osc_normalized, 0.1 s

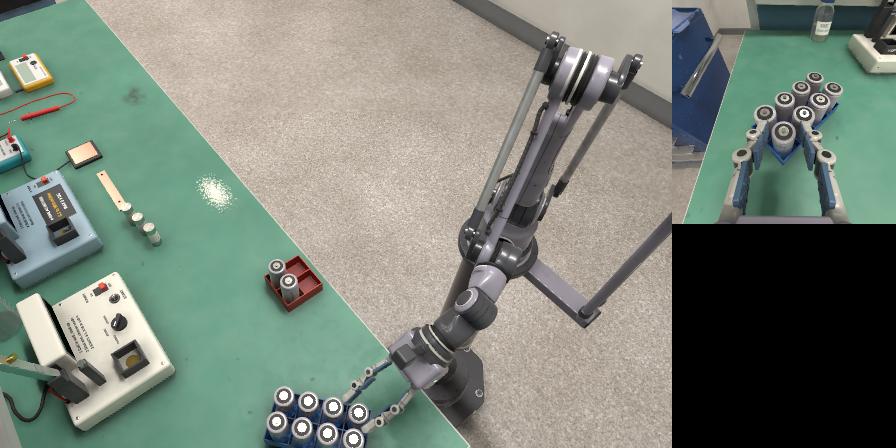R 473 106 83, 83 -6 -56, -7 -100 1, 41. Camera 638 250 871, -36 -47 -81, -79 61 0

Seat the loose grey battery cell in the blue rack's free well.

[-0.032, 0.004, 0.054, 0.000, 0.000, 0.000, 0.22]
